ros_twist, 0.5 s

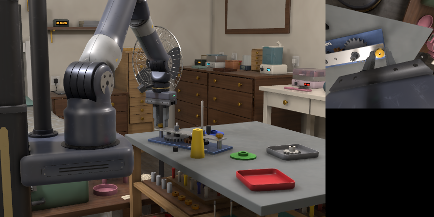R 376 345 64, 0 0 -100, -58 82 0, 29. Base. Camera -139 -1289 389, 30 94 -16, 95 -30 -1

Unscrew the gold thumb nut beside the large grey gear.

twist: {linear: {x: -0.001, y: 0.000, z: 0.000}, angular: {x: 0.01, y: 0.00, z: -0.62}}
gripper: {position: 0.033}
cmd_vel: {linear: {x: 0.000, y: 0.000}, angular: {z: 0.000}}
